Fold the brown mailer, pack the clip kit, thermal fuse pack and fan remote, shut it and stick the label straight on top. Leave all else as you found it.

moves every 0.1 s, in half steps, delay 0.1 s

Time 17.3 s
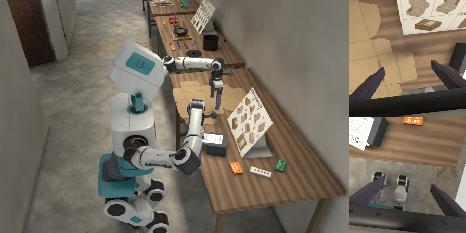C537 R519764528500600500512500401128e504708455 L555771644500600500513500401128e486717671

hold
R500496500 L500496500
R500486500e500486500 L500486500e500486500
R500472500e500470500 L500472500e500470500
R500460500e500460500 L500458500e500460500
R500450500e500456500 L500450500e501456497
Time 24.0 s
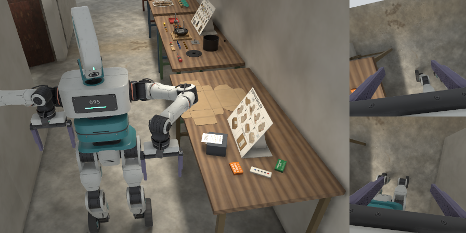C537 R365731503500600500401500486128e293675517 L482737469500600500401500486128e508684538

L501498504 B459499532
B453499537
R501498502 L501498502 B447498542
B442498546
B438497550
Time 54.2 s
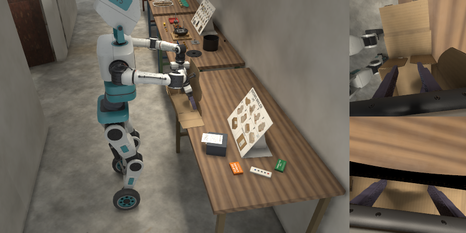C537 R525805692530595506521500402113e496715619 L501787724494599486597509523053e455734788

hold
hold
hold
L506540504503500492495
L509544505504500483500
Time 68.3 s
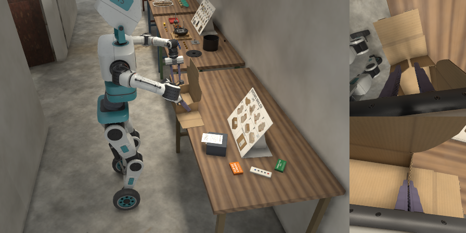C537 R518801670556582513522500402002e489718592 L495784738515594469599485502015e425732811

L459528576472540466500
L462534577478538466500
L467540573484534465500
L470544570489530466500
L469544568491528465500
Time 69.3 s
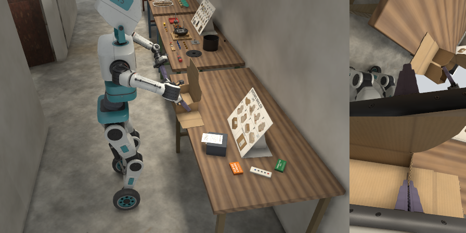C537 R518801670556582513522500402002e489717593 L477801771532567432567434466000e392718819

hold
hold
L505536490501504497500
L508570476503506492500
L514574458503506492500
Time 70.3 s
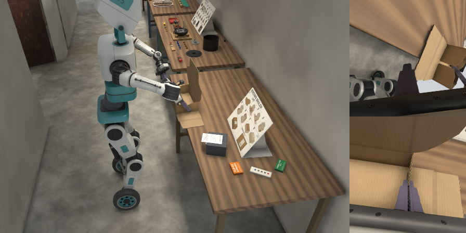C537 R518801670556582513522500402002e489717593 L481809761530569434558432455000e396725819

L504420488515516490507
L505422481515516490521
L507426474517518489500
L512428465519520488538
L515434457521522487500
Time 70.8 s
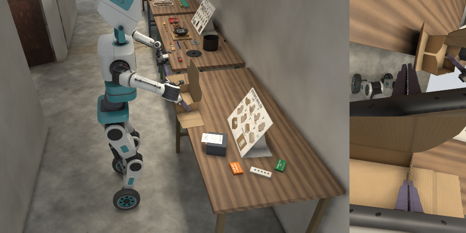C537 R518801670556582514522502403003e489718592 L482790756528576441545436438011e394718820

L519442450521522487529e544516498
L522456442522518491500e565532491
L524464435524512495525e588540483
L525476432527506498500e609544470
L527488433532504500510
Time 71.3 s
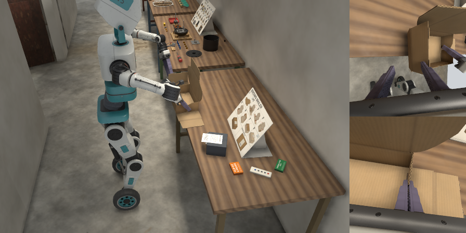C537 R518801670557581513522501402002e489718592 L486775742526585455527449419082e410725818

L532504434537504501500
L533516437541504501500
L531530447540504499500
L528542457538504498500
L521552472529502493500
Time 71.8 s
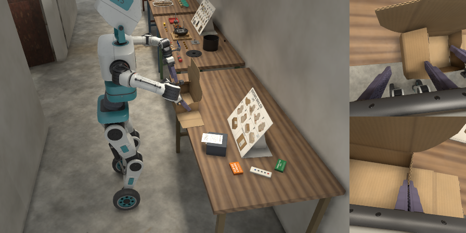C537 R518801670557581513522500402002e489718593 L494777725525596487523481405092e446732799

L516556485522500485500
L508558499516498481500
L503554507513498480500
L502548516509500479500
L502544523506500478485
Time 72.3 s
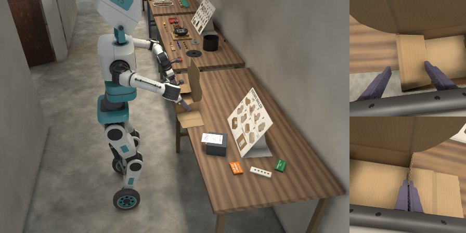C537 R518801670557581513522500402002e489718593 L498791722538592508523500403092e453738789

L504542522505500479500
L508536514503500481460
L506522509503500490460
L503508503501500497460
L501502504503500501460
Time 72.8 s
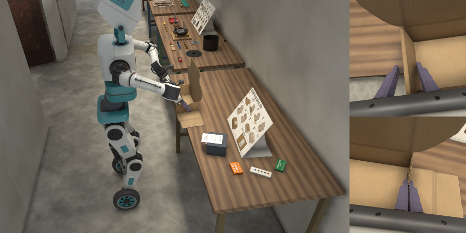C537 R518801670557581513522500402002e489718593 L499801726553584511522499403041e447743792

hold
hold
hold
L503506497
hold
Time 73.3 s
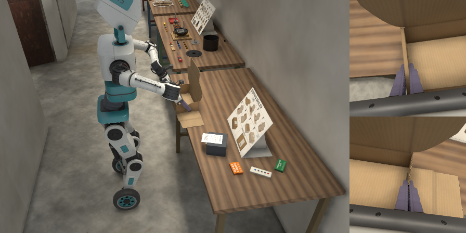C537 R518801670557581513522500402002e490718593 L498800727553584512522500403009e447743792

hold
R499514496499500503524 L503506497498500501507
hold
hold
hold
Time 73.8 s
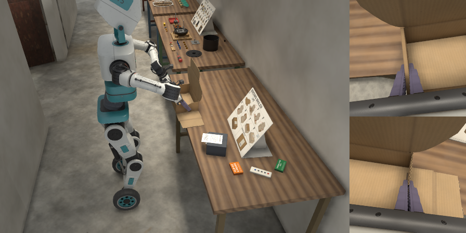C537 R518802670556582512521500402010e490718593 L499800727553584512522500402009e447743792

hold
hold
R490482497 L501508497
R470450495 L501512497
R457426493 L501516497
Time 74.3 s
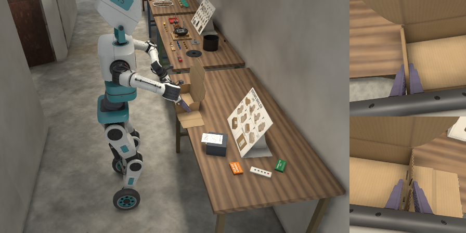C537 R515798669556582512522500402026e489716592 L499800727554584512522500403009e447743792

R453422495500498500500
R464434523503494507497 L501514497499500503507
R483452571506486521500
R498468608510478531500
R505476621513476533500
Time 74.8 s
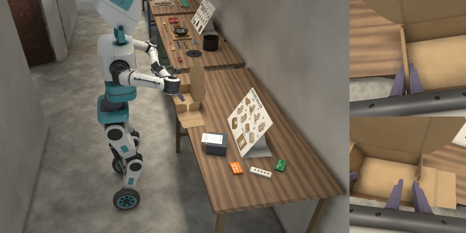C537 R507782682543588521531507405026e491707596 L499801727554583513523500403010e448743792

R505482623513476533500
R503488621512478530497
R496496615510480524500
R491504609507482519497
R491512598506486515500
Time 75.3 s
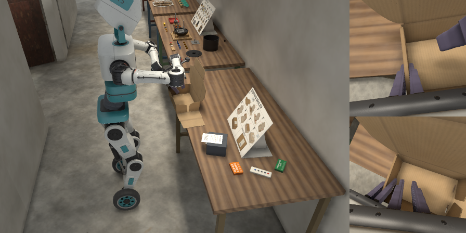C537 R506779711516593533544524413017e496707612 L499801727553584513523500403009e448743791

R492520583504490511497
R492522557503492507500
R498512527501496504497
hold
R502500499502500499497
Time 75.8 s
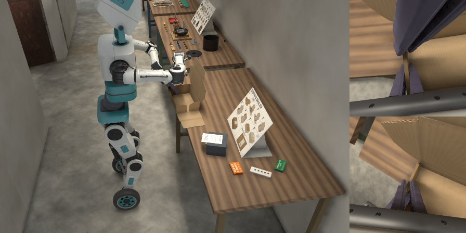C537 R504782727505593536548529417011e496712628 L499801727553584513523500403009e448743792

hold
R502502499500500500497
hold
hold
hold
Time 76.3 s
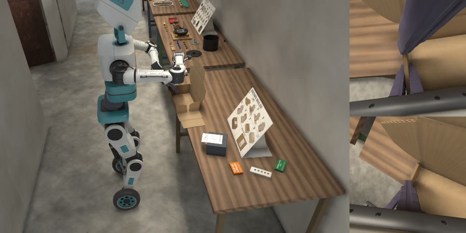C537 R504782727505593537548530417000e496712628 L499801727553584513523500403009e448743792

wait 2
R503506501
R505520502
R507528502
R504526500
R503524497
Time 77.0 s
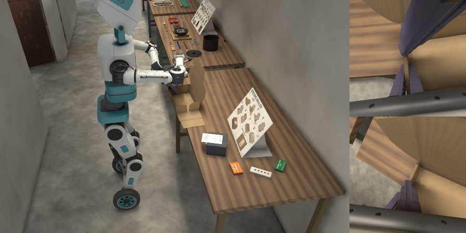C537 R505785727505593537548530418000e496714628 L499801727553584513523500403009e447743792

R503534497
R504542494
R504552494496500500500
R504556494
hold
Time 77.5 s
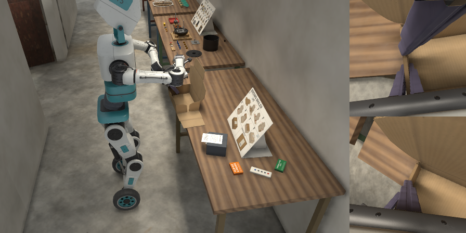C537 R505786727505592539548532419000e496715627 L499802727553584513523500403010e447743792

hold
hold
hold
hold
hold
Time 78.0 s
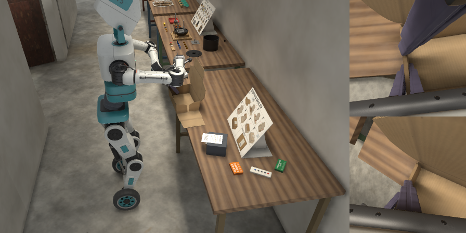C537 R505786727505592539549532419000e496716627 L499802727553584513523500403010e447743792

hold
hold
hold
hold
hold
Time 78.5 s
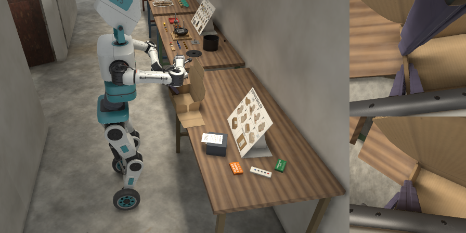C537 R505786727505592539549532419000e496716627 L499802727553584513523500403010e447743792

hold
hold
hold
hold
hold
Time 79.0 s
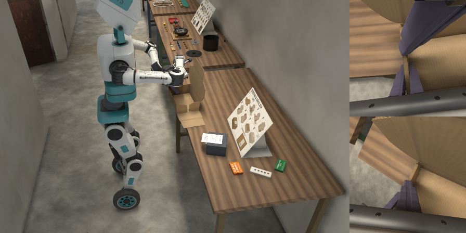C537 R505786727505592539549532419000e496716627 L499802727553584513523500403010e447743792

hold
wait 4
R504554494
R504556494
R503558492
hold
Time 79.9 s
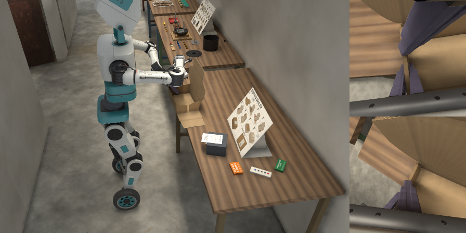C537 R505786727505592539549532419000e496716627 L499802727553584512523500403010e447743792

R503560492
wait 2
R504532494 L501504497500500500490
R503506492e501484508
R503480486496504500500
R502460473500508500500
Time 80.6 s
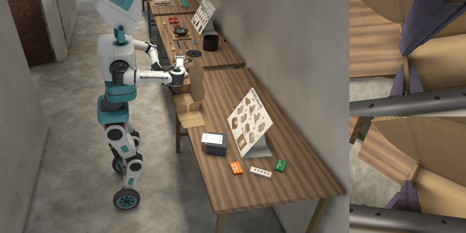C537 R505786727504593537548531418000e496714627 L499802727553584513523500403009e447743791

R503464437504516505500
R503486398507524508500
R503498383510526509500
R501500382511526511500
R501500383511528511500
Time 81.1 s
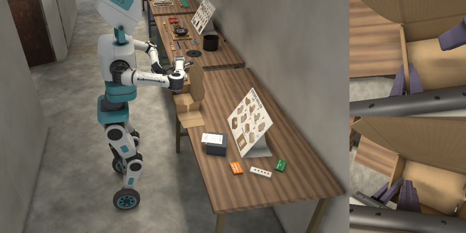C537 R506779703507591542530538413000e492712597 L499802727553584513523500403009e447743792

R501500383511528511500
R501502383509528512500
R501504383509528512500e418498397
R501510383513526512500e402498399
R498518385517522515500 L502504499500502500500
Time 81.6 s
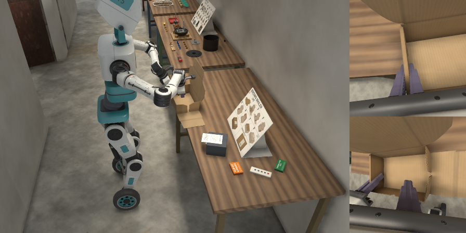C537 R507779674510587548504548412000e476713571 L499802727553584513523500403009e447743792

R496528387520520518500 L502504499500504500500
R498534391522520517500
R500538397522520517500 L503504501499504503500
R501542405521520520500
R504548412518518523500 L503504501500504500500
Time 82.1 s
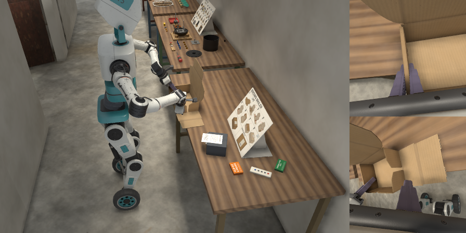C537 R506786644509577563478563425000e448713552 L499802726553584511520500402009e447742792

R507552420516516524500 L502504499500504500500
R508554422516516524500 L503504501500504500500
R506550429516514524500 L503504501500504500500
R505530457508508514500
R504510488501504504500
